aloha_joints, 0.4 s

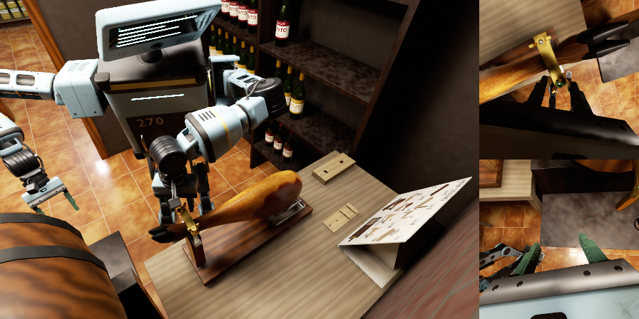R joints 18 108 -37 134 -106 22 8, 338 -368 176, 42 32 -85, 61 -79 1, 75. L joints 124 16 -105 89 -71 82 56, 477 46 310, 0 1 -100, -21 -98 -1, 44. Torso joints 489. Base. Camera 944 121 942, -70 14 -70, 19 98 1
[2.163, 0.286, -1.832, 1.549, -1.237, 1.431, 0.980, 0.40, 0.310, 1.885, -0.644, 2.346, -1.853, 0.387, 0.139, 0.68, 0.489, 0.000, 0.000, 0.000]

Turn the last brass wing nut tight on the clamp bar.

[2.232, 0.265, -1.927, 1.553, -1.166, 1.361, 1.931, 0.40, 0.311, 1.887, -0.646, 2.347, -1.852, 0.385, 0.139, 0.68, 0.489, 0.000, 0.000, 0.000]
